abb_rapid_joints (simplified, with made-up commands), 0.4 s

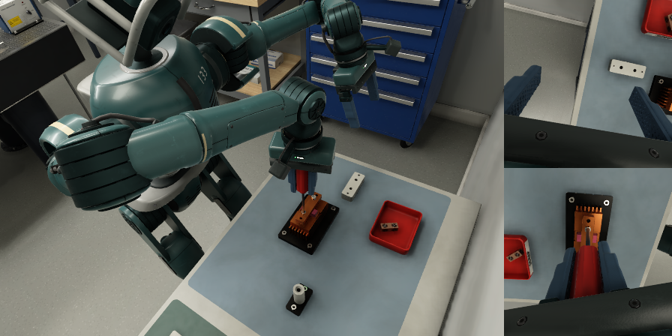R joints 125 10 -111 98 -56 75 147, 390 11 165, 0 -1 -100, -95 -32 1, 24. L joints 93 70 -71 128 -92 96 57, 400 276 176, 32 0 -95, 1 -100 0, 102. Torso joints 375. Base. Camera 622 -361 704, -48 49 -73, 80 58 -13
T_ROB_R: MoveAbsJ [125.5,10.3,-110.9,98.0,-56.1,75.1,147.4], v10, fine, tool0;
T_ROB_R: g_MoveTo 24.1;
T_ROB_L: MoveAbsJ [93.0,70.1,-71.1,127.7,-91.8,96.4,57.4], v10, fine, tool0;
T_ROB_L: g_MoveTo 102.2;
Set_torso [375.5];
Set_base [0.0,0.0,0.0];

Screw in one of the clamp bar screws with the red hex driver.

T_ROB_R: MoveAbsJ [119.6,12.0,-104.1,97.9,-62.1,80.6,102.0], v80, fine, tool0;
T_ROB_R: g_MoveTo 0.2;
T_ROB_L: MoveAbsJ [92.9,70.1,-71.2,127.8,-91.9,96.3,57.5], v10, fine, tool0;
Set_torso [376.5];
